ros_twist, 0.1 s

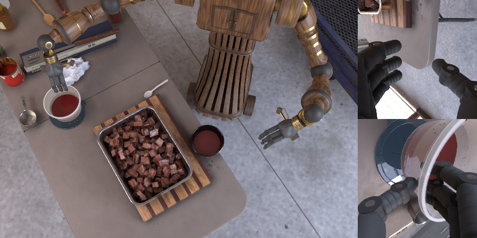R 547 -709 993, 49 26 -83, 72 43 55, 0, tips 0 -9 144, 23 13 146, 0 6 146, -23 9 145. L 598 262 1071, 43 -59 -68, -44 52 -73, 40, tips 0 29 145, 23 -29 146, 0 -28 147, -23 -28 147. Camera 1275 69 2868, -35 -10 -93, -25 97 -1

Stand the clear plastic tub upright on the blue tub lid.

right_twist: {linear: {x: -0.028, y: -0.033, z: -0.057}, angular: {x: 0.00, y: 0.02, z: -0.14}}
right_gripper: {position: 0.000}
right_thumb: {thumb_x: 0.000, thumb_y: 0.000, thumb_z: 0.000}
right_index: {index_x: 0.000, index_y: 0.000, index_z: 0.000}
right_middle: {middle_x: 0.000, middle_y: 0.000, middle_z: 0.000}
right_ring: {ring_x: 0.000, ring_y: 0.000, ring_z: 0.000}
left_twist: {linear: {x: 0.000, y: 0.000, z: 0.000}, angular: {x: 0.00, y: 0.00, z: 0.00}}
left_gripper: {position: 0.040}
left_thumb: {thumb_x: 0.000, thumb_y: 0.000, thumb_z: 0.000}
left_index: {index_x: 0.000, index_y: 0.000, index_z: 0.000}
left_middle: {middle_x: 0.000, middle_y: 0.000, middle_z: 0.000}
left_ring: {ring_x: 0.000, ring_y: 0.000, ring_z: 0.000}
